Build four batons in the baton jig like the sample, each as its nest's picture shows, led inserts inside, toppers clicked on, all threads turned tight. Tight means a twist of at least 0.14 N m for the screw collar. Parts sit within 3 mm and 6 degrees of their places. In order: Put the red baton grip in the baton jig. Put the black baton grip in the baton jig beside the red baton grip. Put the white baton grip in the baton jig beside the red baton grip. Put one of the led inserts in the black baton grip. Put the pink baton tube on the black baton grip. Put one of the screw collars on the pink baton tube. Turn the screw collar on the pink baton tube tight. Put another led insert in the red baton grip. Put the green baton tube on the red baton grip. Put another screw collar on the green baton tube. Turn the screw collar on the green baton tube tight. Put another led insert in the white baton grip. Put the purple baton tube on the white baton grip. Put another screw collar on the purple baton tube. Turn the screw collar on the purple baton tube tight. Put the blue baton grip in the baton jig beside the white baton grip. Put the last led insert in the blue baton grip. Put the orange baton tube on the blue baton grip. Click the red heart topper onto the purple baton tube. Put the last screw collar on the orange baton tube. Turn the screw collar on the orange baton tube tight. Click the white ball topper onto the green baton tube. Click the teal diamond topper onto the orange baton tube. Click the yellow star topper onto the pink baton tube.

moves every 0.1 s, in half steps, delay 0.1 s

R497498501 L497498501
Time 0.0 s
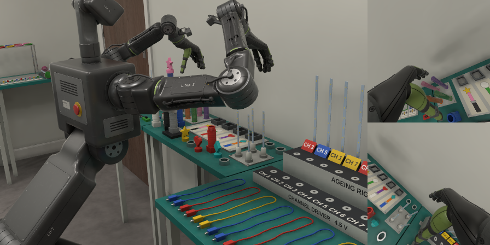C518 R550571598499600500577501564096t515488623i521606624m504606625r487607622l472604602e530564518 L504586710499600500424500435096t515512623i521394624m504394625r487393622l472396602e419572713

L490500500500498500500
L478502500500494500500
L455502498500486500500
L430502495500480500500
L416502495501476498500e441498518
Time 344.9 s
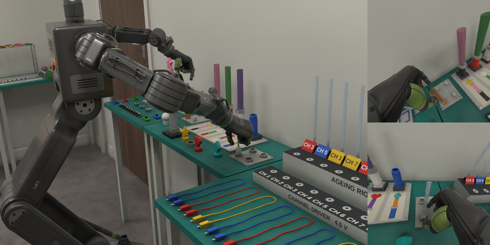C518 R540634603496588547600501507018t515523624i515570625m507543574r490540566l479539559e484564515 L496600729508598482409500458021t515479625i516429626m506457575r490460566l479461560e397546752

R499522509500498500500t500507499i500493499m500500499r500500499l500500499
R498526510t500502500i500498500m500500501r499500500l500499500
R498524506t500506499i500494499m500500499r500500499l500500499
R498514503t500501500i500498500m500500501r500500501l501500500
Rt501506499i501493499m500500498r500500499l501500499
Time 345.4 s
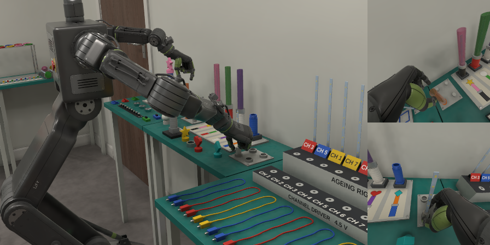C518 R540640605495588547600501508012t515528624i515565625m507543574r490540565l478539559e485567518 L496600729508598482409500458021t515479625i516429626m506457575r490460566l479461560e397546752

Rt500498501i500503501m500500501r500500501l500500501
Rt499499501i499502501
Rt500502500i500497499m500500501r500501500
Rt501510498i501488497m500500497r500500497l500500498
Rt500505500i500495500m500501500r499500500l501500500
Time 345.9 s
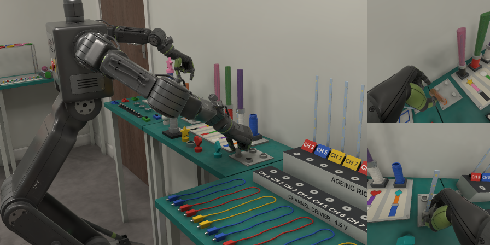C518 R540640605495588547600501508008t515530624i516562625m507543574r490540566l478539560e485568518 L496600729508598482409500458021t515479625i516429626m506457575r490460566l479461560e397546752

Rt500503500i500499500r500500501
Rt501508498i501494498m499500500r500500499l500500499
Rt501513495i502488495m500500497r500500497l500500497
Rt501513496
Rt501514496i502486496m500500497r500500497l501501497
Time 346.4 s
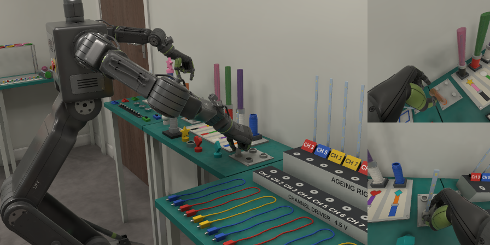C518 R540640605495588547600501508006t515532624i516561625m506544571r490540563l479539557e485568518 L496600729508598482409500458021t515479625i516429626m506457575r490460566l479461560e397546752

R498500499i502487496m500500497r500500497
Rm500500497l501501498
Rm500500497r500501497l500500498
hold
Rm500500497r500501497l500500498
hold
R500496500m500500497r500501498l500501498
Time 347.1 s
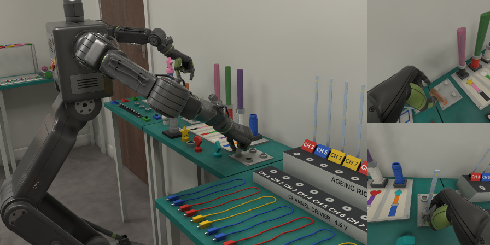C518 R540640605495588547600501508006t515532624i515561625m507544566r490541558l478540553e485568518 L496600729508598482409500458021t515479625i516429626m506457575r490460566l479461560e397546752

R500484500
R501466503
R506444516m500501499r499502499l500501500
R515430535
R529428564
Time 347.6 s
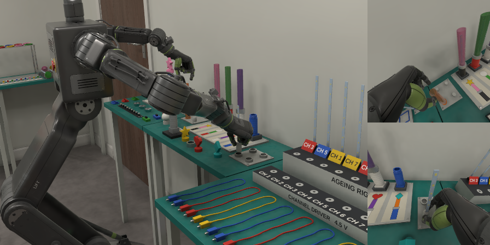C518 R541634607495588547600501508006t515532624i515561625m507544563r490542556l478541551e486565517 L496600729508598482409500458021t515479625i516429626m506457575r490460566l479461560e397546752

R540432589e556492566
R549436602
R551442606
R547456601
R540468589
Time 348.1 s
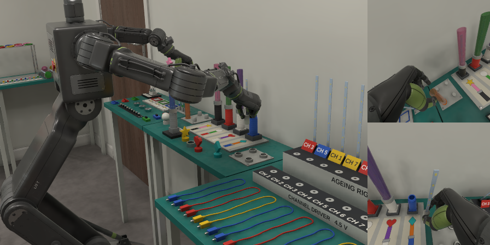C518 R552617630495588546600501508006t515532624i515561625m507545563r489543556l478542551e500563535 L496601729508598482409500458021t515479625i516429626m506457575r490460566l479461560e397547752

R530484562
R517498536
R507502515
hold
R499498497
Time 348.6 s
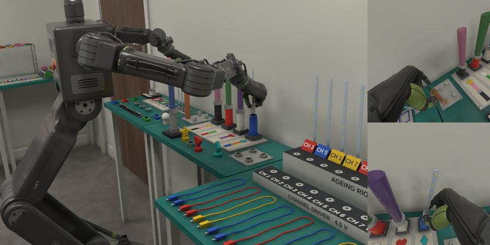C518 R559613646495588546600501508006t515532624i515561625m507545563r489543556l478542551e505564551 L496600729508598482409500458021t515479625i516429626m506457575r490460566l479461560e397546752

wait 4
R498500496
hold
hold
hold
R500498500493500500500
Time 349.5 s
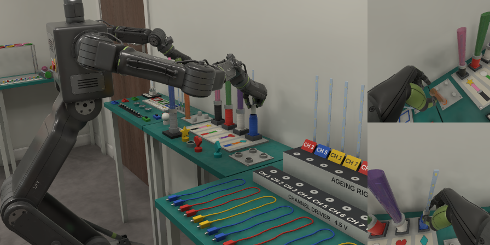C518 R559614646495588547600501508006t515532624i515561625m507545563r489543556l478542551e505564551 L496600729508598482409500458021t515479625i516429626m506457575r490460566l479461560e397546752

R499498504478500500500e513478534
R498498510468500497500
R498500513463500497500
R498504510470500498500
R498500510
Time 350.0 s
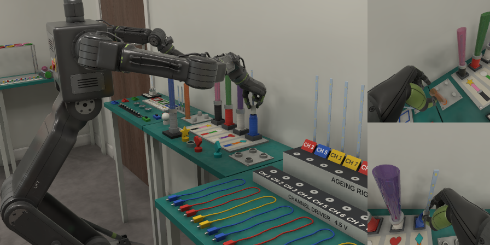C518 R560614647496595530600501508006t515532624i515561625m507545563r489543556l478542551e508560560 L496600729508598482409500458021t515479625i516429626m506457575r490460566l479461560e397546752

R498500503503500499500
R498500492522500500500
R500502483533500501500
R501504481533500501500
R500506486528500502500
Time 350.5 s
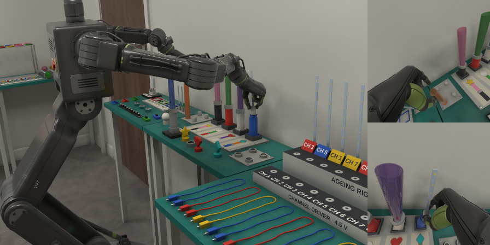C518 R560615647496594534600501508006t515532624i515561625m507545563r489543556l478542551e507562557 L496600729508598482409500458021t515479625i516429626m506457575r490460566l479461560e397546752

R498506492518500503500
R497508493509500501500
R498510496504500501500
R499510497
R499508497
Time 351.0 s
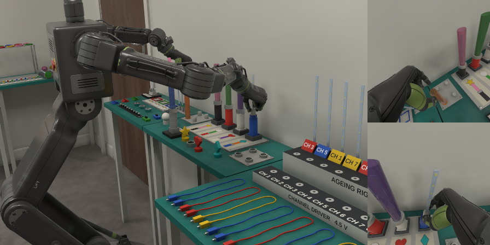C518 R559618646495588547600501508006t515532624i515561625m507545563r489543556l478542551e505566551 L496600729508598482409500458021t515479625i516429626m506457575r490460566l479461560e397546752

R498508499
R498508499
hold
hold
hold
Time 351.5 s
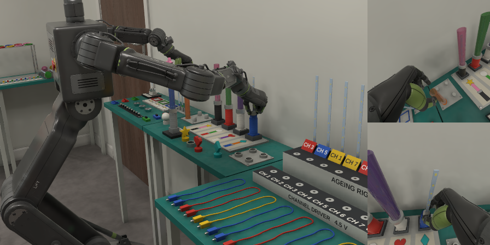C518 R560620646495588547600501508006t515532624i515561625m507545563r489543556l478542551e504567551 L496600729508598482409500458021t515479625i516429626m506457575r490460566l479461560e397546752

Rt501508498i501493498 L498514499t500496499i500504499m500500499
R499498497t500501500i500499500 L497530498t500492498i500508498m500500497r500500498l500500498
Rt500498500i500502500 L498536496t500497500i500503500m500500499r501500500l501500500
R499498494t500496500i500504500 L499534497t500495499i500504499m500500499r500500499l500500499
R499492484t500496500i500504500e501490491 L499520497t500499501i499502501m500500502r500500501l500500501
